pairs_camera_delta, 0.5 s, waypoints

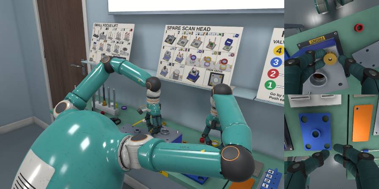R 293 214 865, 0 94 35, 76 23 -61, 7, tips 0 -13 146, 12 12 147, -12 12 147. L 50 174 1043, -1 94 34, -48 -30 82, 25, tips 0 22 146, 12 -20 146, -12 -20 146. Base. Camera 651, 0 -94 -34

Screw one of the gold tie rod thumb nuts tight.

R: position x=+0 y=+0 z=+0 grip=+1 thumb thumb_x=+0 thumb_y=+0 thumb_z=+0 index index_x=+0 index_y=-1 index_z=+0 middle middle_x=+0 middle_y=+0 middle_z=+0 | L: position x=+0 y=+0 z=+0 rotation rx=-0.1 ry=+17.4 rz=+6.1 grip=-20 thumb thumb_x=+0 thumb_y=-14 thumb_z=-5 index index_x=+0 index_y=+10 index_z=-3 middle middle_x=+0 middle_y=+10 middle_z=-3 | base forward=+0 left=+0 turn_left=+0.0
